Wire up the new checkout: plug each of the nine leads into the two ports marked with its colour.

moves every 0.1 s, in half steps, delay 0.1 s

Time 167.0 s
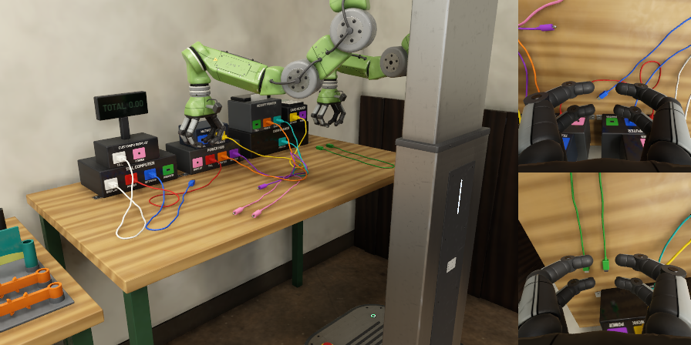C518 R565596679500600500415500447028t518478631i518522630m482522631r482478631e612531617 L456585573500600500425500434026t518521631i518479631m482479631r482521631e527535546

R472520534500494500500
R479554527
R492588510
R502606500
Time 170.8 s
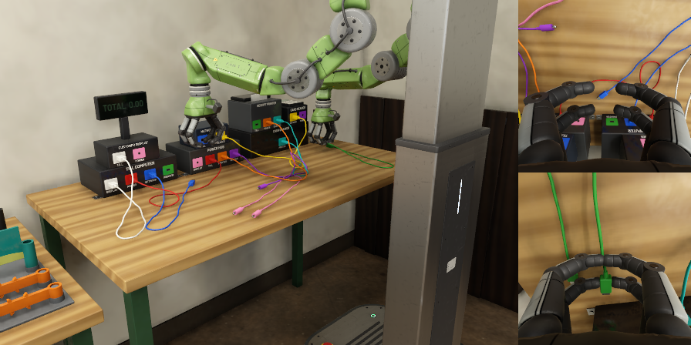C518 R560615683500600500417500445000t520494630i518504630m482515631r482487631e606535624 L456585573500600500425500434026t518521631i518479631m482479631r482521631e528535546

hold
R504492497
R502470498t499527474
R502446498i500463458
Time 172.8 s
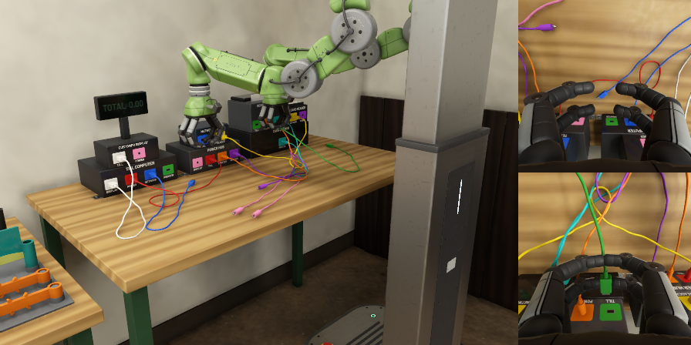C518 R511591648499600501425500434000t518495631i518505631m482515631r482487631e585524618 L456586573500600500425500434026t518521631i518479631m482479631r482521631e528534546

R486504513501498504500
hold
R506498501500500502500
hold
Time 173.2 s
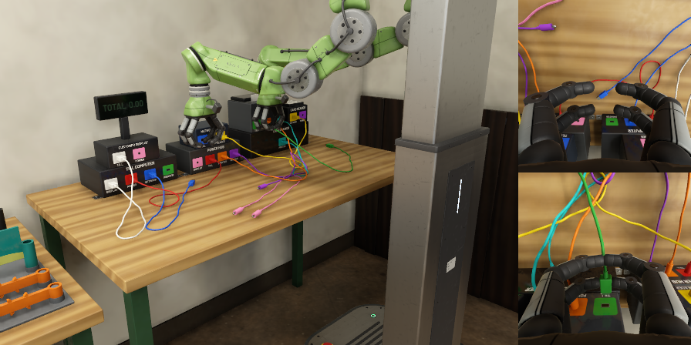C518 R507592650498600502425499433000t518495631i518505631m482515631r482487631e580522620 L456585573500600500425500434026t518521631i518479631m482479631r482521631e528534546

hold
R500500500
R497500505498500500500
R493500514496500499500
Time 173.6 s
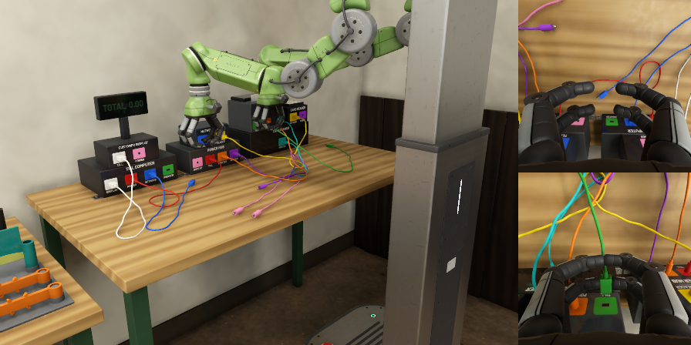C518 R507592650498600501425499434000t518495631i518505631m482515631r482487631e580522620 L456586573500600500425500434026t518521631i518479631m482479631r482521631e528534546

R487500519
R487498519498500498500
R491498516
R492498512
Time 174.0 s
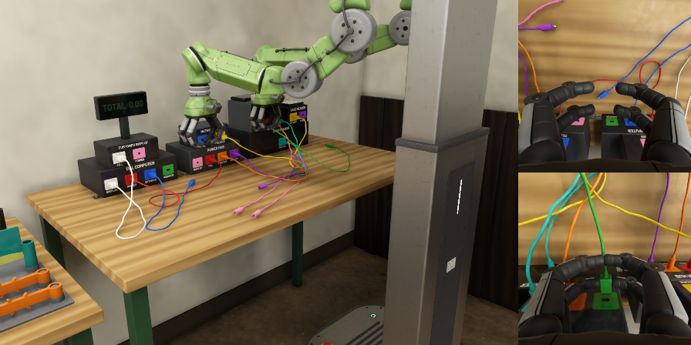C518 R504592654499600499425499434000t518495631i518505631m482515631r482487631e575520623 L456586573500600500425500434026t518521631i518479631m482479631r482521631e528534546

R495498507
R499496504
R497496507
R494496509
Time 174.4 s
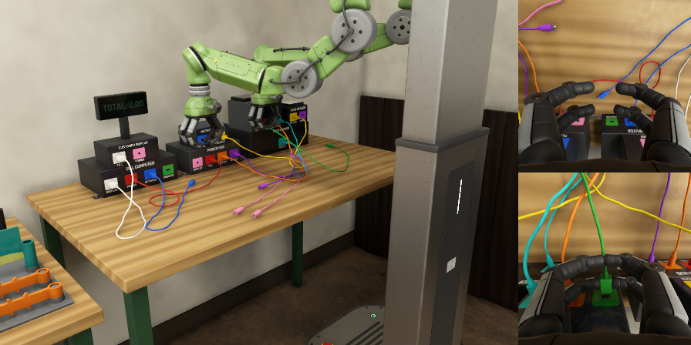C518 R503592655499600499425499434000t518495631i518505631m482515631r482487631e573519625 L456585573500600500425500434026t518521631i518479631m482479631r482521631e528534546

R492494512
R489492516
R485492519
R484490520
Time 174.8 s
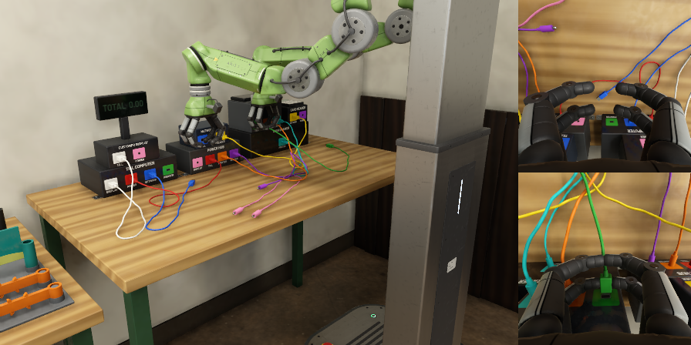C518 R503592656500600499425499433000t518495631i518505631m482515631r482487631e572518626 L456585572500600500425500434026t518521631i518479631m482479631r482521631e527534546

R482488524
R479488527
R475488529
R477488529
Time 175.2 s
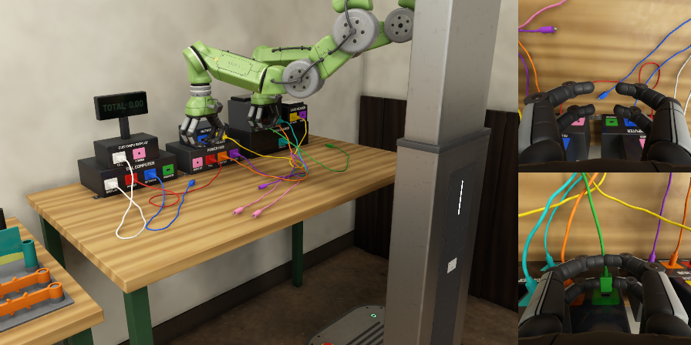C518 R502592656500600499426499433000t518494631i518505631m482514630r482488630e571517626 L457585572500600500425500434026t518521631i518479631m482479631r482521631e527534546

R477488529m500461464
R479488527r500538462
R482488522
R489492515
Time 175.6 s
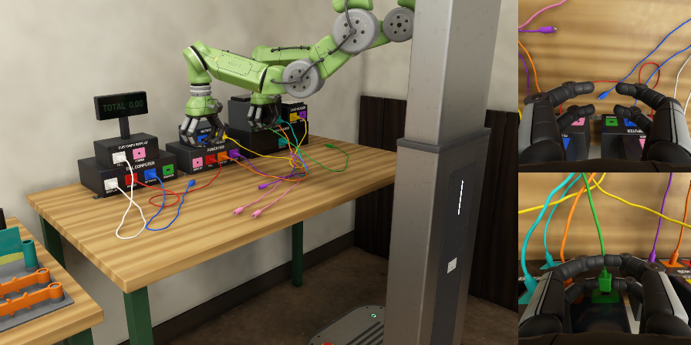C518 R502592657500600499426499433000t518495631i518505631m482513629r482487630e570517627 L457585572500600500425500434026t518521631i518479631m482479631r482521631e527534546

R494494511
R494494511
hold
hold
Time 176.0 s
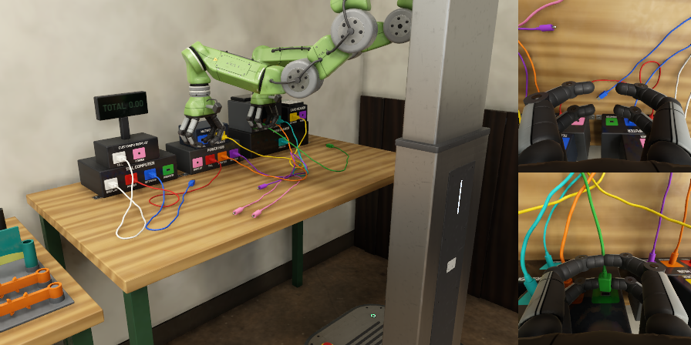C518 R502592657499600499426499433000t518495631i518505631m482513629r482487630e571517626 L456585573500600500425500434026t518521631i518479631m482479631r482521631e527534546

R492494512
hold
R494494509
R497494507
R500494502
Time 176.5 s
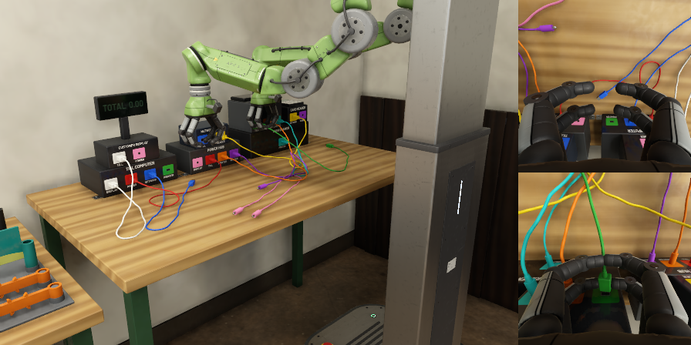C518 R502592656499600499425499433000t518495631i518505631m482513629r482487630e571517626 L456585573500600500425500434026t518521631i518479631m482479631r482521631e527534546

R504494499
R507496495
R512496489
R515496485m500462465
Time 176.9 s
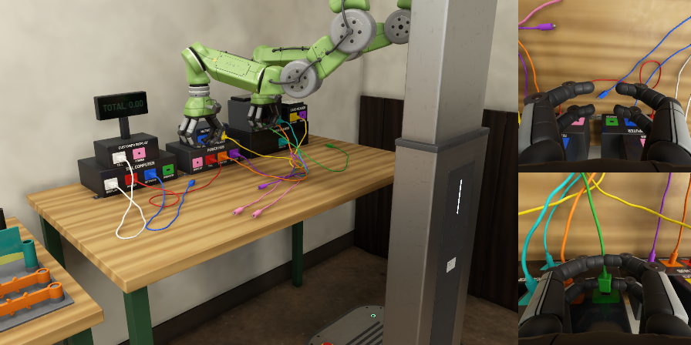C518 R502592656499600499425499434000t518495631i518505631m482513629r482487630e573518625 L456586573500600500425500434026t518521631i518479631m482479631r482521631e527534546

R518496480
R520498480
R519500482
R515500485
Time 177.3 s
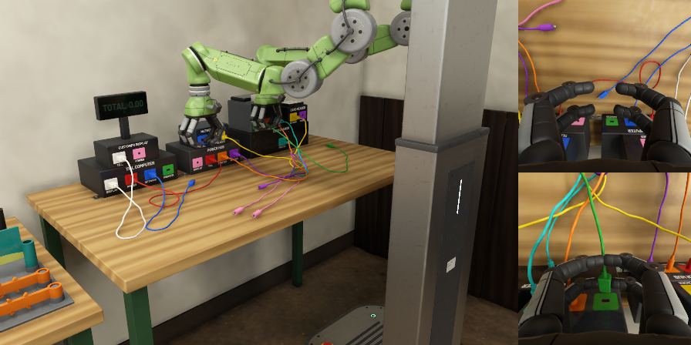C518 R505592653499600499425499434000t518495631i518505631m482513629r482487630e577520622 L456585573500600500425500434026t518521631i518479631m482479631r482521631e528534546

hold
hold
hold
hold
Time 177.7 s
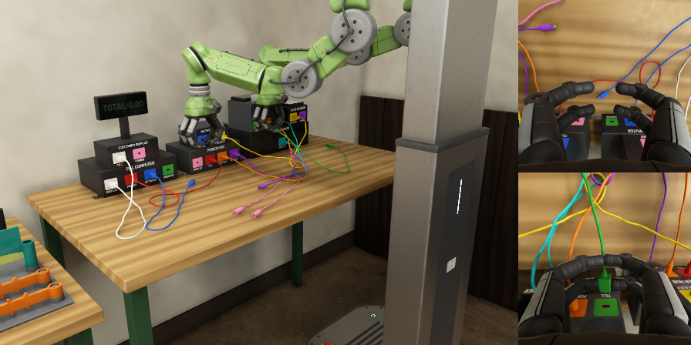C518 R507592651499600499425499434000t518495631i518505631m482513629r482487630e579521621 L456586573500600500425500434026t518521631i518479631m482479631r482521631e528534546

R492500510524502495500
R482504520543506491500
R482502520535506493500
R485498515
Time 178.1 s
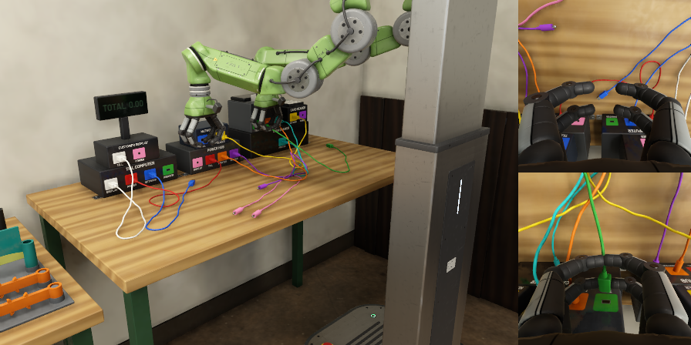C518 R505593653502599514424511436000t518495631i518505631m482513629r482487630e576521619 L456585573500600500425500434026t518521631i518479631m482479631r482521631e528534546

R490498512
R496498511
R500498508
R499498506
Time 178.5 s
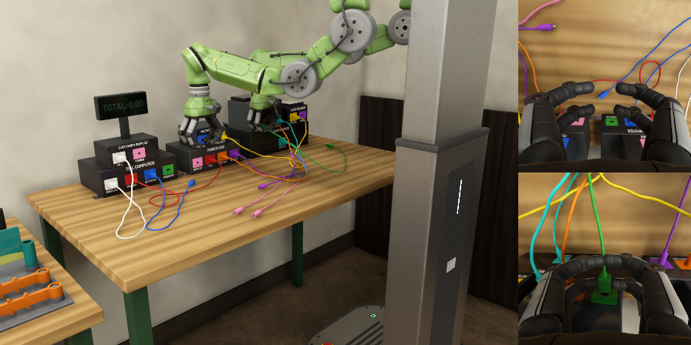C518 R502593656504598520423516438000t518495631i518505631m482513629r482487630e573520619 L456586573500600500425500434026t518521631i518479631m482479631r482521631e528534546

R499498504504500497500
R495496507505500495500i500463457
R494496509498500502500
R492496512492500510500
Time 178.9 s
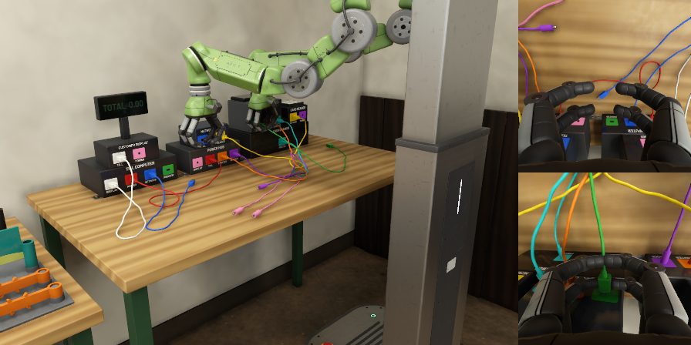C518 R502593657506597522424519438000t518495631i518505631m482513629r482487630e570519620 L456585573500600500425500434026t518521631i518479631m482479631r482521631e528534546

R494494511494500509500
R496494509
hold
hold
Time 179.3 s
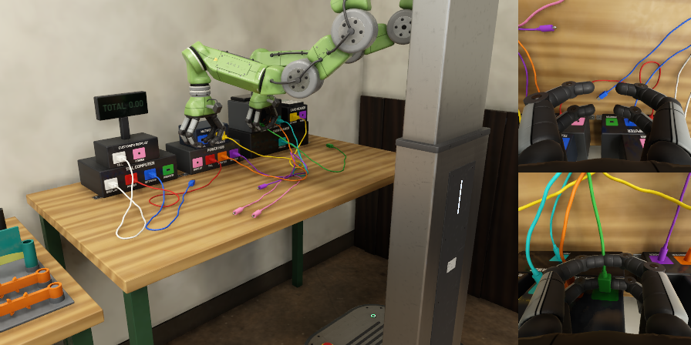C518 R501593658501598519423513437000t518495631i518505631m482513628r482487630e572519621 L456585573500600500425500434026t518521631i518479631m482479631r482521631e528534546

R492494510503500495500
R488492513508500490500
R487492517505500495500
R487492517498500502500
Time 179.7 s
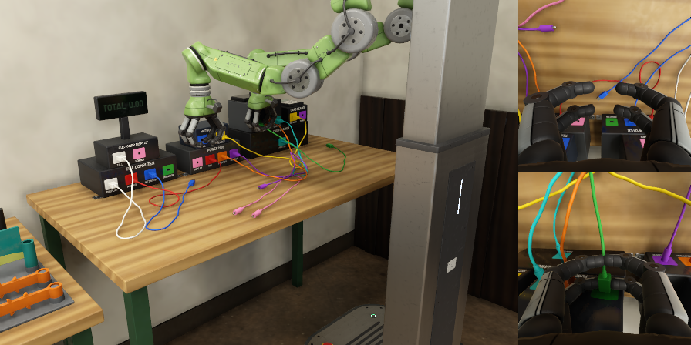C518 R501593659506597522424519438000t518495631i518505631m482513628r482487630e569518621 L456585573500600500425500434026t518521631i518479631m482479631r482521631e527534546

R487490517497502507500
R487488517m500463467r500538463
hold
hold
